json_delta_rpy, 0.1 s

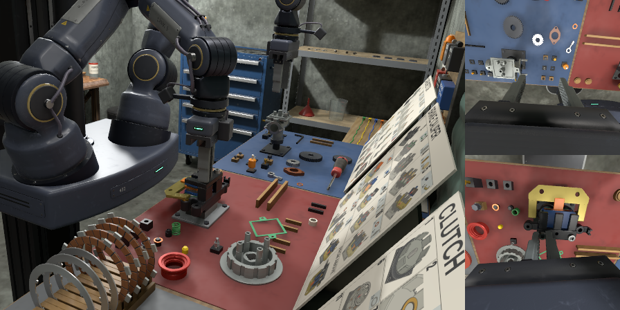R 366 -65 104, 0 0 -100, -17 99 0, 11. L 380 332 224, 0 0 -100, 0 -100 0, 60. Base. Camera 687 -714 411, -36 87 -34, 91 40 8

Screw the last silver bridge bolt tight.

{"right": {"rotation": {"roll": 0.0, "pitch": 0.0, "yaw": 6.1}, "grip": 0.23}}
